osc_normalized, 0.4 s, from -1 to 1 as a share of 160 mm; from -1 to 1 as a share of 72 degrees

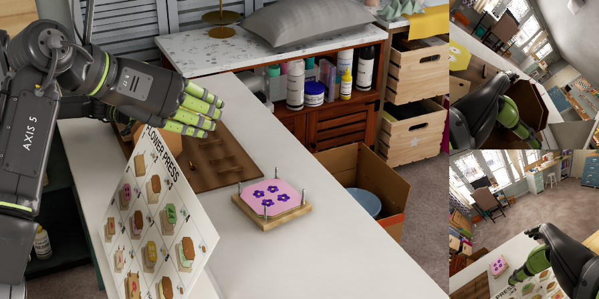R 411 -240 479, 38 68 -63, 82 -56 -11, 96, tips 15 -12 123, 21 106 124, 4 106 125, -13 107 122, -28 104 102. L 378 333 99, 18 -98 -7, -98 -19 1, 96, tips 15 33 110, 21 -126 110, 4 -127 112, -13 -127 108, -30 -122 87. Base. Camera 357 -999 870, 13 83 -54, 98 -17 -4

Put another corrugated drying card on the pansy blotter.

[0.000, 0.000, 0.000, 0.000, 0.000, 0.000, -1.00, 0.000, 0.000, 0.000, 0.000, 0.000, 0.000, 0.000, 0.000, 0.000, 0.000, 0.000, 0.000, 0.000, 0.000, 0.000, 0.007, -0.019, -0.004, 0.000, 0.000, 0.000, -1.00, 0.000, 0.000, 0.000, 0.000, 0.000, 0.000, 0.000, 0.000, 0.000, 0.000, 0.000, 0.000, 0.000, 0.000, 0.000, 0.000, 0.000, 0.000]
